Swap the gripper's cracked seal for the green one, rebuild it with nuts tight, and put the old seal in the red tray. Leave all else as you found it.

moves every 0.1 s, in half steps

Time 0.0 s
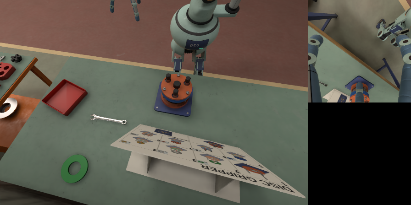C561 R470596424499600500600501500142t500418647i571541647m429541647e549503444

hold
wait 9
B500498500
B501494500
B501489500
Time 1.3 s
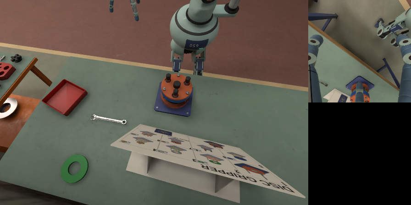C561 R468596424499600500600501500142t500418647i571541647m429541647e548503444

B502484500
B503478500
B503473500
B504470500
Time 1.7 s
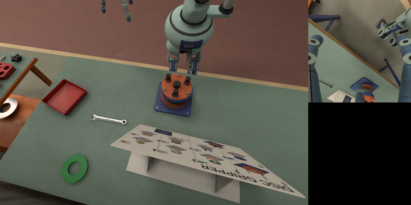C561 R458596422499600500600501500142t500418647i571541647m429541647e539503443

B504468500
B504465500
B504464500
B505464499
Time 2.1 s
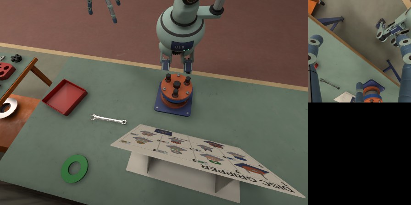C561 R442596420499600500600501500142t500418647i571541647m429541647e524503441

B505465499
B504467500
B503469500
B503472500
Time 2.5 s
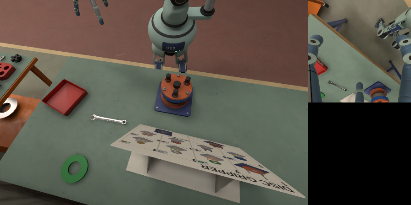C561 R428596419499600500600501500142t500418647i571541647m429541647e510503439

B503476500
B503481500
B502486500
B501492500
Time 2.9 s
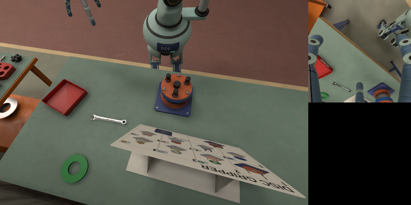C561 R420596417499600500600501500142t500418647i571541647m429541647e501503438

hold
hold
hold
hold
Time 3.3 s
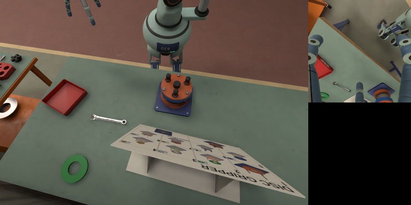C561 R421596418499600500600501500142t500418647i571541647m429541647e500503438

hold
hold
hold
R503500484500506500500t500507500i494497500m506497500
R507500466500512500500t500512500i490494500m510494500
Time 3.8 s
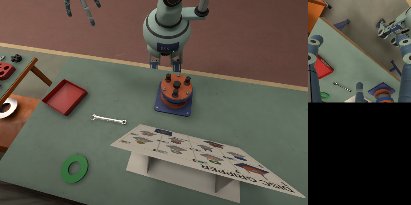C561 R421596416499600500600501498142t500420647i569540647m431540647e500503437

R511500453500518500500t500511500i490494500m510494500
R513500447500520500500t500509499i491495499m509495499
R515500440500524500500t500506500i491495500m509495500
R515500433500526500500t500505500i490495500m510495500
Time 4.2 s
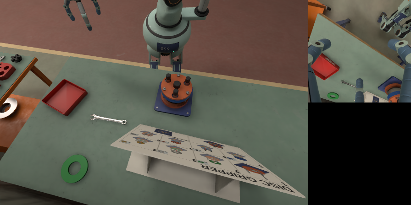C561 R423596405499600500599501483115t500433647i556533647m444533647e500504435

R518500426500528500500t500505500i490494500m510494500
R518500418498532499500t500507500i490494500m510494500
R519500416498532499500t500508500i490494500m510494500
R521502416498532499500t500508500i490494499m510494499
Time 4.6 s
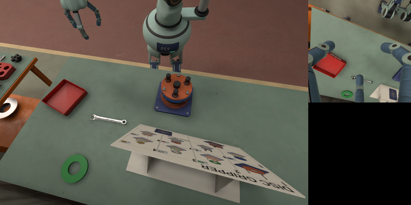C561 R427596387499600500592501461092t500441647i545526647m455526647e498506430

R521500416498532499500t500508500i490494495m510494495
R518500418500532500500t500508500i490494491m510494491
R519500416500534500500t500509500i489493487m511493487
R519502416498532499500t500511495i490494490m510494490
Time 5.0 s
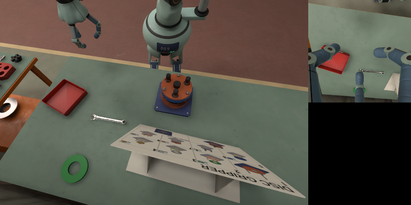C561 R431596369499600501580501440064t500451647i531518638m469518638e496510423

R519500416497532501500t500512492i491495495m509495495
R519500416497532501500t500512488i492496498m508496498
R519500416498532499500t500513490i495497499m505497499
R519500416498532499500t500510494i497498500m503498500
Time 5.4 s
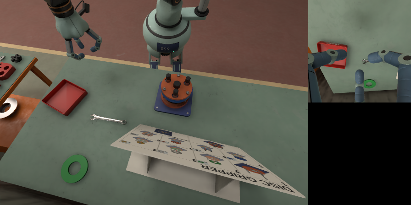C561 R435596350499600500563501422038t500467635i521512633m479512633e493515414

R519502416500532500500t500507497i498499500
R520502418500532500500t500505499
R521502416498532499500t500504500m501500500
R519500416497532501500t500495501i496498498m504498498
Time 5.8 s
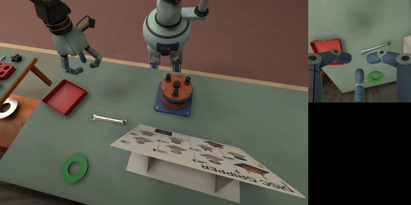C561 R440596332499600501542501409031t500476632i519511632m480511633e490524403

R519500416497534501500t500502500i500500501m501500500
R519504416498534499500i501500500
R518514418498532499500i502501501
R516528423500532500500
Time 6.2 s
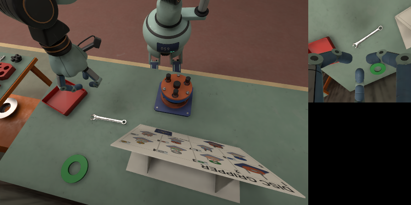C561 R444597314499600500518500402029t500477633i519511633m481511633e486540390

R513548439500532500500m499500500
R509568459498532499500
R502578480497532501500
R500584494497530501500
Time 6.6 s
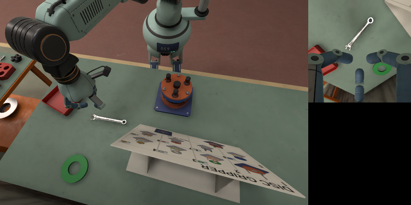C561 R446610304499600500493500400029t500477632i519511633m481511633e485553382

R500586500498524499500
R500582500500516500500
R500580500500508500500
R500574500
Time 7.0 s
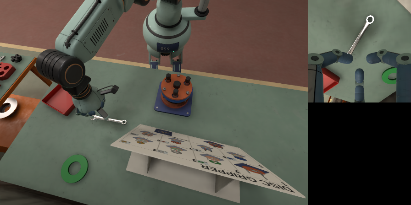C561 R446629304499600500480500402029t500477632i520511633m481511633e485555381

R499566502
R500556500
R500548500
R500540500
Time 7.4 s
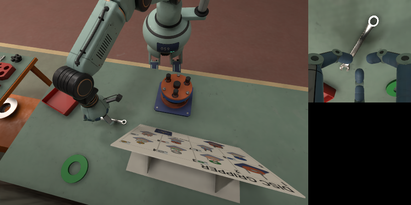C561 R446641304500600500480500402029t500477632i520511633m481511633e484559380

R500522500
R499508502
hold
hold
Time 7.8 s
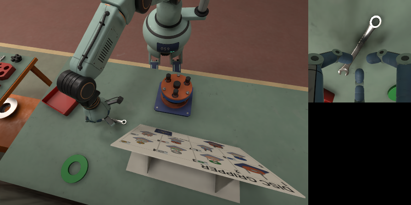C561 R446644304499600500480500402029t500477632i520511633m481511633e484560379

R502516501
R506534502499502502500
R506540502
R504536501
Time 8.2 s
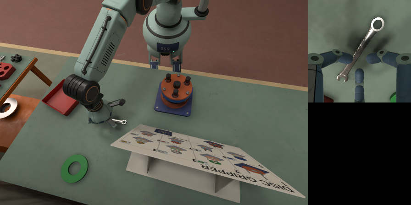C561 R447650305499600500480500402029t500477632i520511633m481511633e484561379

R502528501
R502520501
R500510500
R500508500
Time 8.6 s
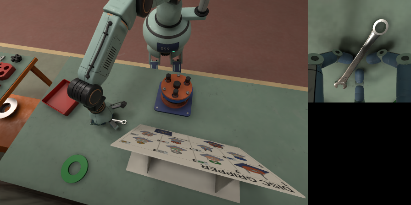C561 R447654305499600499480499402029t500478632i519511632m481511632e484563378

hold
Rm500501501
Rt500500501
R499506502
R499504502t500504501i497498501m504498501
R500504500
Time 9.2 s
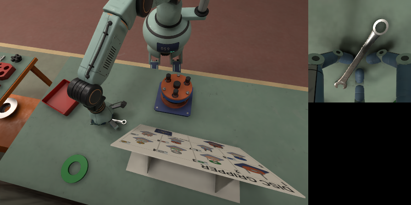C561 R447654305499600499480499402026t500480633i518510632m482510633e484562378

Rt500504500i496498500m504498500
Rt500504500i496498500m504497500
Rt500504500i496498500m504497500
Rt500498500i496498500m504498500
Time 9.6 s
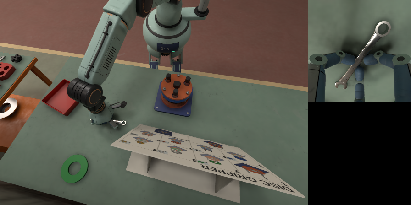C561 R447654305499600500480499402017t500483633i514509632m486508633e484563378

Ri496497500m504497500
Ri496497500m505497500
Ri496497500m504497500
Ri496497500m504497500
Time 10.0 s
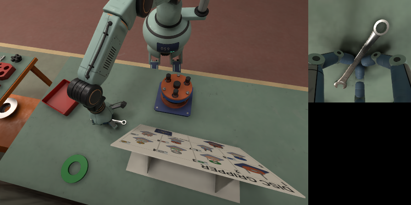C561 R447654305498600499480499402013t500480632i510506632m491506633e484563378

Ri496497500m504497500
Ri496497500m504497500
Ri496497500m504497500
Rt500502500i500499500m501499500
Rt500505498i497498497m503497497
Ri496497496m504497496
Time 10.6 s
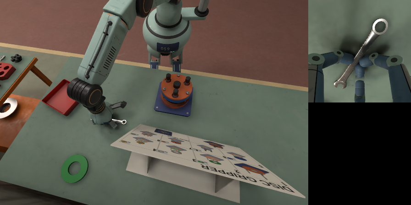C561 R447654305498600500480499402008t500480633i507504632m493505633e484563378

Rt500505498
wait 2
R499496502
R499486502
R500480500
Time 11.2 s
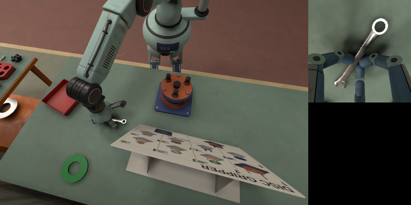C561 R447652305499600500480499402008t500481633i507504632m494505632e484562379

R500476500
R500474500
R500476500
R500486500
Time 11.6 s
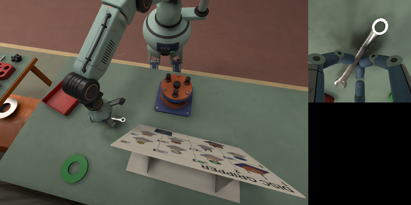C561 R447647305499600500480499402008t500481633i507504632m494504632e485559379

R500494500
hold
hold
R500472500504500499500
R501440498508502501500
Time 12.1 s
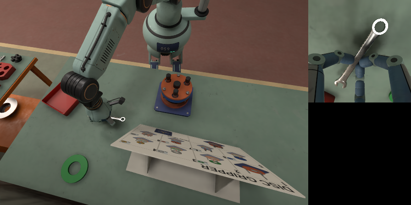C561 R447645305499600501480501402008t500481633i507504632m494504632e485559379

R501416498510506501500
R503404499512512502500
R503396503510516501500
R508394507510518501500
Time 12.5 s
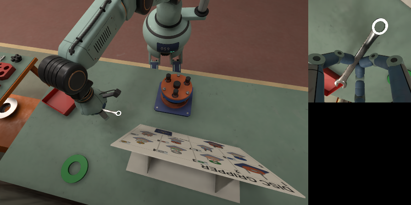C561 R447624305498600508472507404008t500481633i507504632m494504632e485560379

R530414512508520501500
R556452514504520499500
R576470518503518499500
R598484523500520500500
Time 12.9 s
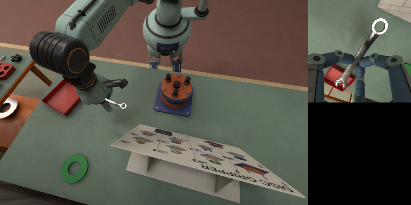C561 R458611308500599512458511410008t500481633i507504632m494504632e491551381

R615494527500522500500
R624498525500524500500
R624498519500524500500
R625498511500524500500
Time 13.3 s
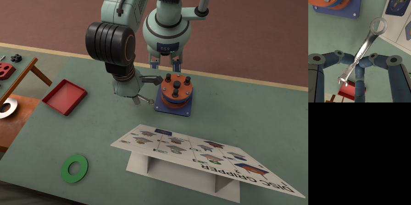C561 R480611312501599511445510417007t500481633i506504632m494504632e505533388

R625498504501524498500t500506497i495497497m506496496
R626500499501524498500i494496496
R625500492500524500500t500507496i493496496m507495495
R624500485500524500500t500508495i492496495m508495494
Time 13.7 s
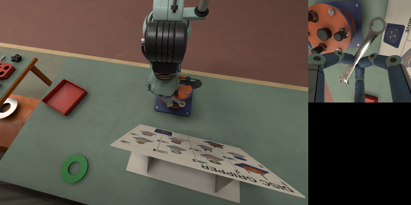C561 R511611312503599510429510430006t500481634i506503631m494504632e516529390

R622500478501524498500t500509495i492496495m509495494
R616500472501522498500
R605500468498520499500
R589500470498514499500
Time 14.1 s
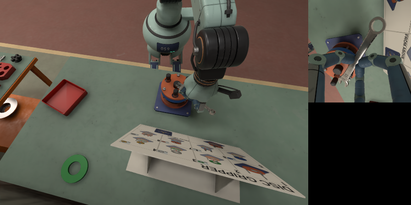C561 R537611306505599510419510443005t500481634i506503632m494504632e526535386

R571500475498508499500
R540500486501504498500
R512500495501502498500
hold
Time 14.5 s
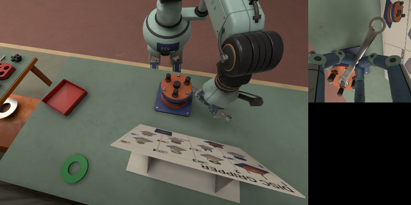C561 R547610303506599509416510446005t500481634i506503632m494504632e530540383

hold
R504520501
R506542500
R504556499
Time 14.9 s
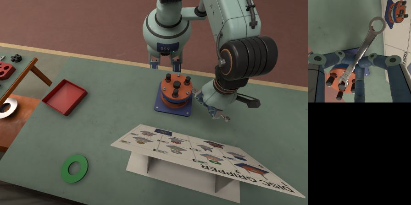C561 R547615303506599509416510446005t500481634i506503632m494504632e530540382

R502556501
R500550500
R500538500
R500522500i492496494
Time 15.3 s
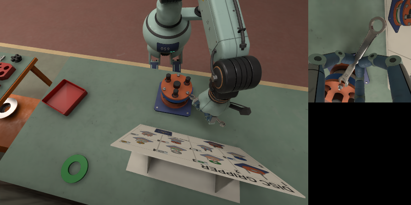C561 R547626303506599509416510446005t500482634i506503632m494504632e531543380

hold
hold
hold
R511498506503500497500
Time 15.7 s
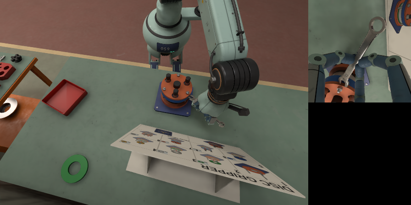C561 R548627303507599509416511446005t500482634i506503632m494504632e531543380

R526498510506500494500
R539498515509500492500
R550498520509500492500
R556500522509500492500
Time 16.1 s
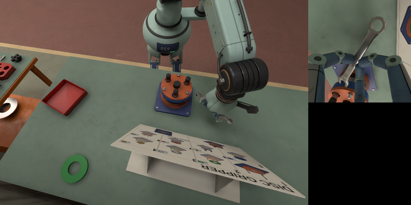C561 R556626306511598515417517447005t500482634i506503632m494504632e533544380

R554508522509500492500
R546524519509500492500
R533540515507500492500
R520552509
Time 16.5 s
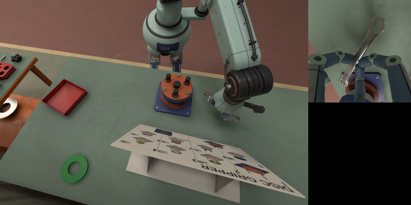C561 R566633310517596520418526448005t500481634i506503632m494504632e536547379

R510560503503500499500
R504562501
R500560500
R497552501
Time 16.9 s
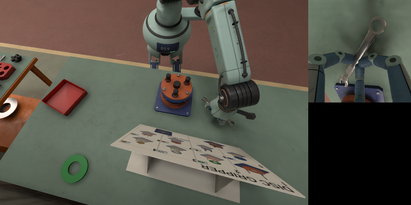C561 R567646311517596522418526449005t500481634i506503632m494504632e537553376

R499542502
R500526500
R500514500
R500508500
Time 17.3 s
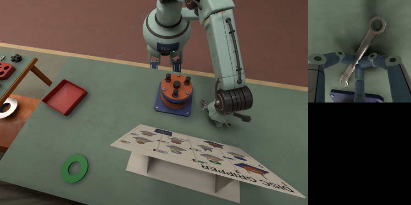C561 R567651311517596522418526449005t500482634i506503632m494504632e538556375

R500508500
R500510500
R500508500
R500504500t500505496i497499497m503498496
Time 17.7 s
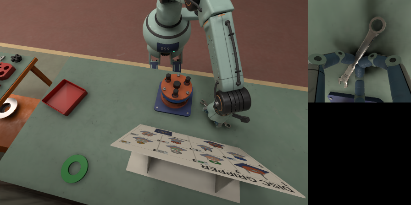C561 R567653311517596521418526449005t500481634i506503632m494503632e538557374

Rt500499497i507504499m493504499
Rt500496499i514508501m486508501
Rt500495499i514508502m486507501
Ri511506502m489506501
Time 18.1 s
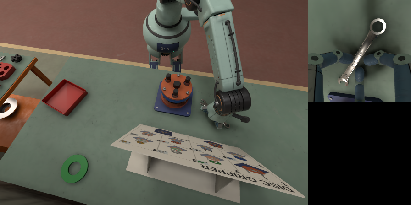C561 R567653311517596521418526449025t500478633i516509631m482510632e538557374

Ri508505502m495503501
Ri507504502m499501500
Ri506504502
Ri505504503
hold
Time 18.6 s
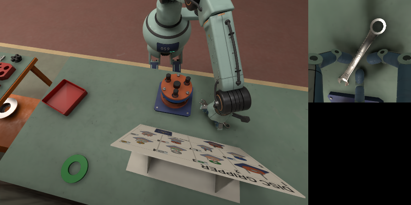C561 R567653311517596521418526448031t500476632i520511631m480512632e538557374

Ri504504504
hold
R500504500500500500500i504504504
R500504500492500506500i504504504
R502502501484500512500
R501486503480500517500i504504504
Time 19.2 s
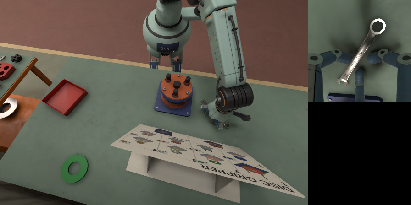C561 R567653311513598515417519447032t500476632i521512633m480512632e539553376

R499470504480500517500i502501501
R497460510481496515500t500502499i495496497m503498499
R493462517482492515500t500505498i491494494m506496497
R494476513488492511500t500501500i496498498m501499500
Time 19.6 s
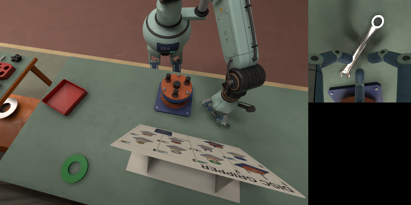C561 R566645312502600501418502443027t500478632i519511632m482510631e541541384

Rt500499501i500500501m498501501
R500500500m497502502
hold
R500502500i501500500
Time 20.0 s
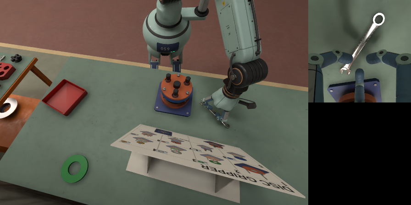C561 R566644313500600499419499442029t500478632i519511633m481511632e541539385

R500518500500502500500
R500534500
R498540499500502500500
R498536499500502500500
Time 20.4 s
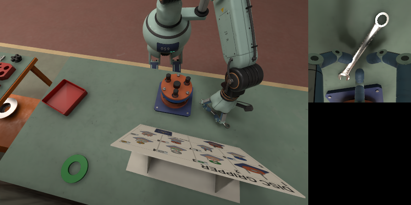C561 R566650313500600499418499443029t500477633i519511633m481511633e541542383

R499528502
R500520500
R500510500
hold
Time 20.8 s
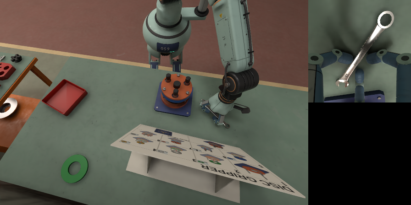C561 R565654313500600499418499443029t500478632i519511632m481511632e542544382

Rt500500501
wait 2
R500506500i501500501
R500504500t500504501i497498501m503498501
hold
Rt500504500i496498500m504498500
Rt500504500i496498500m504498500
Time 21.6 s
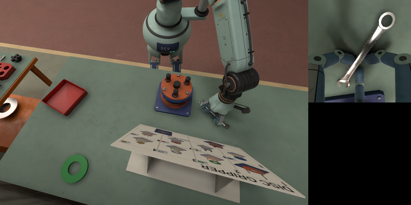C561 R566654313500600499418499443022t500481632i517509632m483510632e542544382

Ri496498500m504498500
Rt500498500i496498500m504498500
Ri496497500m504497500
Ri496497500m504497500
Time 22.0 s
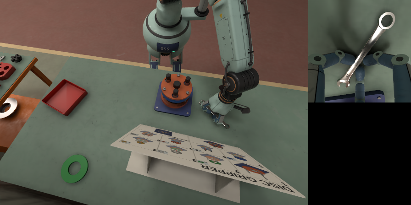C561 R565654313500600499418499443016t500481632i512508632m487508632e542544382

Rt500499501i496497501
Ri496498501m503497501
Ri496497500m504497500
Ri496497500m504497500
